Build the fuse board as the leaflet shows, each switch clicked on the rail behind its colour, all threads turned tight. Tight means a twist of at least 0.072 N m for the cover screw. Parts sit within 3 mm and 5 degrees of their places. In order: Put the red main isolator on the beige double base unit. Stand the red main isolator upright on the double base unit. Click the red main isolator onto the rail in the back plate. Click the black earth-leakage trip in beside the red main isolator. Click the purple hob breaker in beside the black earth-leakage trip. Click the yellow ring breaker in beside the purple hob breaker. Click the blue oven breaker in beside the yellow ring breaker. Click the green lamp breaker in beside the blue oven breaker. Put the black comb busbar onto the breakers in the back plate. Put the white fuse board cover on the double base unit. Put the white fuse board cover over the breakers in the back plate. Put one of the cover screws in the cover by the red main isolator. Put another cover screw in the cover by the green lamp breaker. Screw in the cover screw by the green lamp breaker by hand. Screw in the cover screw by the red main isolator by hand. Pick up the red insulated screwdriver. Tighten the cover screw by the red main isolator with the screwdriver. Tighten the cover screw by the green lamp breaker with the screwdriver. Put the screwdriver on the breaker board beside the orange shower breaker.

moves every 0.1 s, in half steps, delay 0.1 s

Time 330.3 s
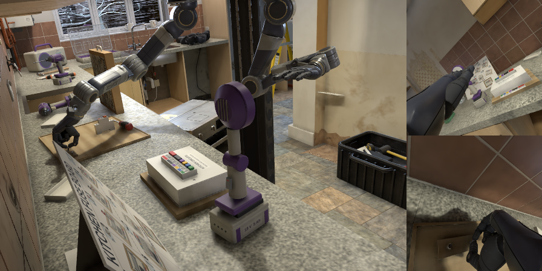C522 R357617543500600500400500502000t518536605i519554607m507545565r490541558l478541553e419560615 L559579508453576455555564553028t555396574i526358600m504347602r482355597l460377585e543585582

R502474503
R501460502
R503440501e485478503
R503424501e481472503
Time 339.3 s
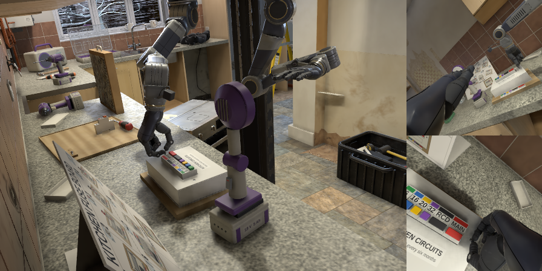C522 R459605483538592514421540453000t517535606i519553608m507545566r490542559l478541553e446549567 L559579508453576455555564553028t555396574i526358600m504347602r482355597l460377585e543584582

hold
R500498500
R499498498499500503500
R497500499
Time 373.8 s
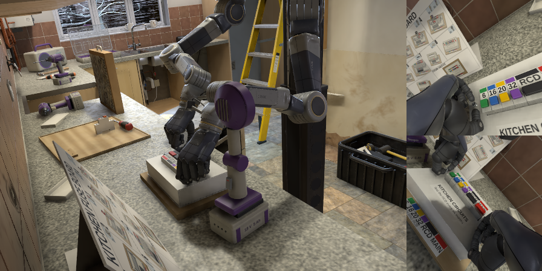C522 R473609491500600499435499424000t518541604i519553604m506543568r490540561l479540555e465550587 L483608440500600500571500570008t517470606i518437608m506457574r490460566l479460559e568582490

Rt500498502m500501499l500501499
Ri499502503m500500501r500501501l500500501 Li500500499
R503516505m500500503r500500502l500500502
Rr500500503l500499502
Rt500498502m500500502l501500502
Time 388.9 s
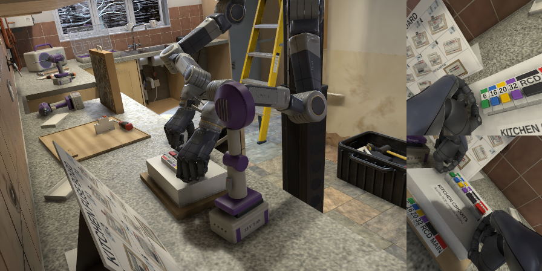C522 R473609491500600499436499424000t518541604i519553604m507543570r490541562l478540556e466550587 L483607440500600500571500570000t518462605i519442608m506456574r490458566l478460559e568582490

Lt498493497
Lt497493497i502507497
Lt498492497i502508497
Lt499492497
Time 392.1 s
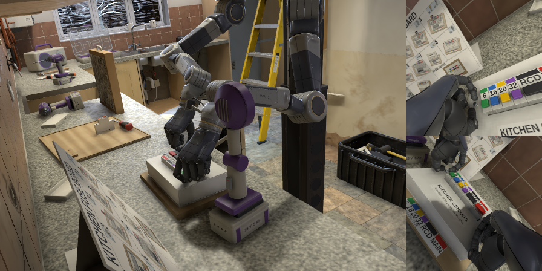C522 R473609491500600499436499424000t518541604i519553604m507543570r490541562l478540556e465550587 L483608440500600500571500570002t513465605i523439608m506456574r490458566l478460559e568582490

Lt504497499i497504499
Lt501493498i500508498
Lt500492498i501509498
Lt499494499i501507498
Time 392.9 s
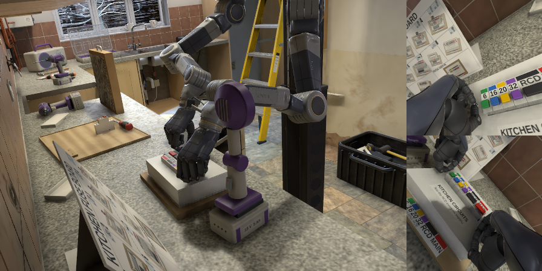C522 R473609491500600499436499424000t518541604i519553604m507543570r490541562l478540556e466550587 L483607440500600500571500570000t518461606i519443608m506456574r490458566l478460559e568582490

hold
Lt498492497i502508497
Lt499492497
hold
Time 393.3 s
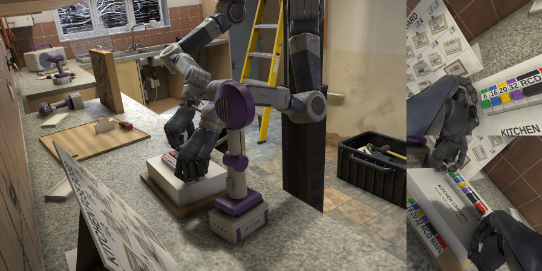C522 R473609491500600499436499424000t518541604i519553604m507543570r490541562l478540556e466550587 L483607440500600500571500570000t513461606i524444608m506456574r490458566l478460559e568582490

Lt496499499i502501499
Lt495501499i503499500
Lt496503500i503498500
Lt500505500i500496500
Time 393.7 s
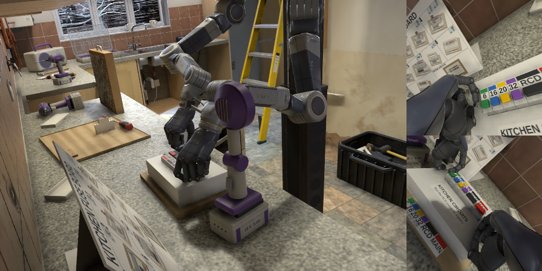C522 R473609491500600499436499424000t518541604i519553604m507543570r490541562l478540556e465550587 L483608440500600500571500570000t508460605i527444608m506456574r490458566l478460559e568582490

Lt506505500i495495500
Lt510504500i491495500
Lt509502500i492498500
Lt506499499i496502499
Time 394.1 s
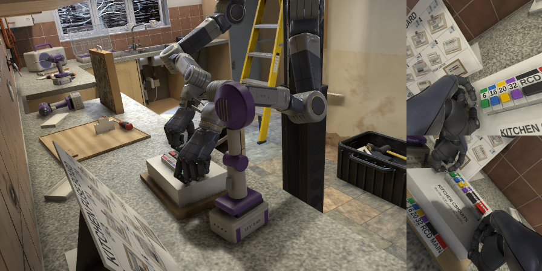C522 R473609491500600499436499424000t518541604i519553604m507543570r490541562l478540556e465550587 L483608440500600500571500570002t513465605i522439608m506456574r490458566l478460559e568582490

Lt502495498i499506498
Lt501492498i501509498
Lt499493498
Li501506498
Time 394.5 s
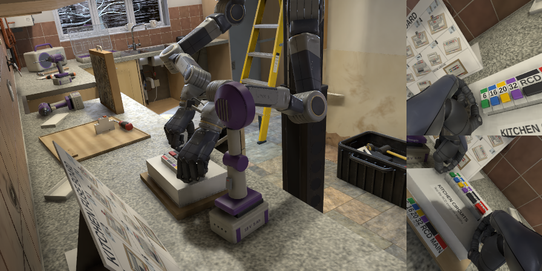C522 R473609491500600499436499424000t518541604i519553604m507543570r490541562l478540556e465550587 L483607440500600500571500570000t519462604i519442607m506456574r490458566l478460559e568582490

Lt498494498
Lt498494497i502506497
Lt498493497i503507497
Lt498493497
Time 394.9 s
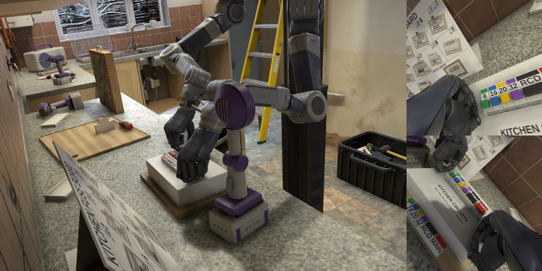C522 R473609491500600499436499424000t518541604i519553604m507543570r490541562l478540556e466550587 L483607440500600500571500570000t517461605i519443608m506456574r490458566l478460559e568582490

Lt498492497i502507497
Lt498492497i501508497
hold
Lt497498499i502502499
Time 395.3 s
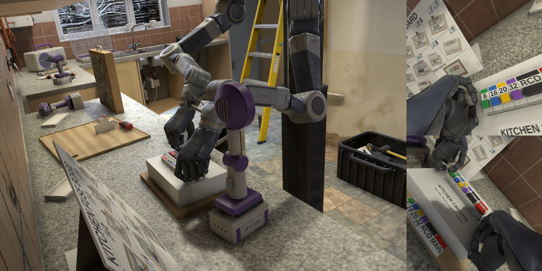C522 R473609491500600499436499424000t518541604i519553604m507543570r490541562l478540556e466550587 L483607440500600500571500570000t512460606i524444608m506456574r490458566l478460559e568582490

Lt496500499i503500499
Lt495502500i503498500
Lt498504500i502496500
Lt504505500i497495500
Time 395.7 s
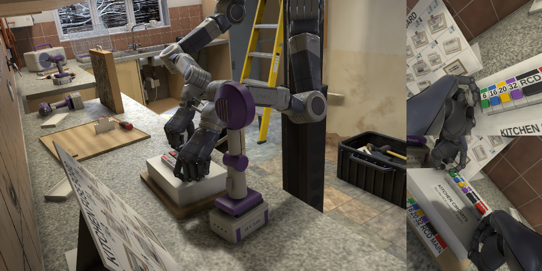C522 R473609491500600499435499424000t518541604i519553604m507543570r490541562l478540556e466550587 L483608440500600500571500570000t507460605i528444607m506456574r490458566l478460559e568582490

Lt509505500i492495500
Lt511503500i491496501
Lt507501500i494500500
Lt503497499i498505499
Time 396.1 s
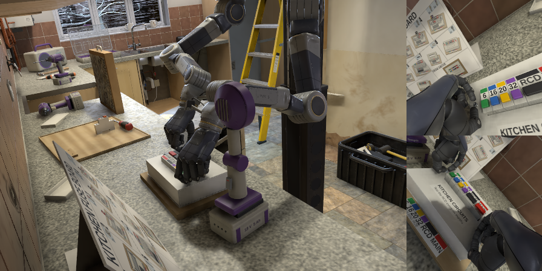C522 R473609491500600499436499424000t518541604i519553604m507543570r490541562l478540556e466550587 L483608440500600500571500570003t517465605i519438608m506456574r490458566l478460559e568582490

Lt501493498i501509498
Lt500492498i501509498
Lt499494498
Lt498494498
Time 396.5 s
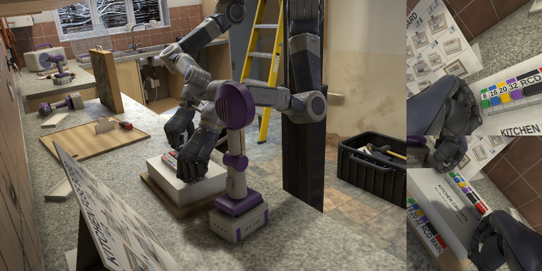C522 R473609491500600499436499424000t518541604i519553604m507543570r490541562l478540556e466550587 L483607440500600500571500570000t519462605i519443608m506456574r490458566l478460559e568582490

Li502506497
Lt498493497
Lt498493497i503507497
Lt498492497
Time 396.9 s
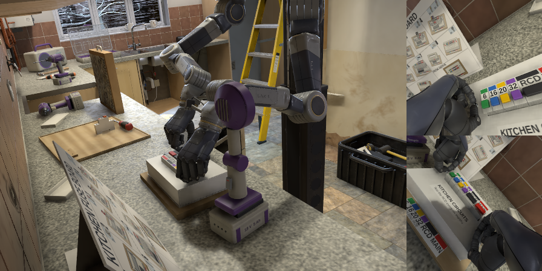C522 R473609491500600499436499424000t518541604i519553604m507543570r490541562l478540556e466550587 L483607440500600500571500570000t516461606i520443608m506456574r490458566l478460559e568582490

Lt498492497i502508497
hold
Lt500492497
Lt496499499i502501499
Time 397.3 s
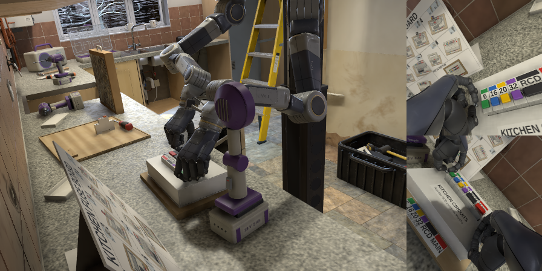C522 R473609491500600499436499424000t518541604i519553604m507543570r490541562l478540556e466550587 L483607440500600500571500570000t512460606i525444608m506456574r490458566l478460559e568582490

Lt495502499i504498499
hold
Lt501505500i499495501
Lt507505500i494495500
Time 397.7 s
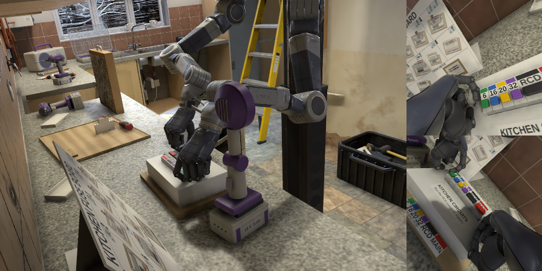C522 R473609491500600499435499424000t518541604i519553604m507543570r490541562l478540556e466550587 L483608440500600500571500570000t507461605i528443607m506456574r490458566l478460559e568582490

Lt511504500i491496500
Lt509502500i493498500
Lt504498499i496503499
Lt501494499i499507499
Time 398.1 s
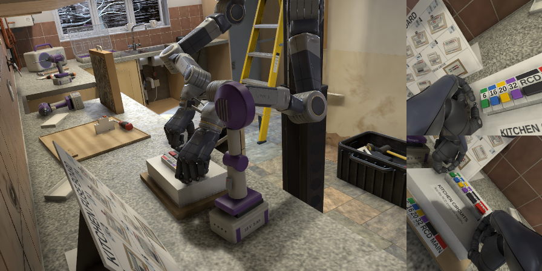C522 R473609491500600499436499424000t518541604i519553604m507543570r490541562l478540556e466550587 L483608440500600500571500570003t518465605i519438607m506456574r490458566l478460559e568582490

Lt501491498i501509498
Lt499493498i501507498
hold
Lt498494497i502506497
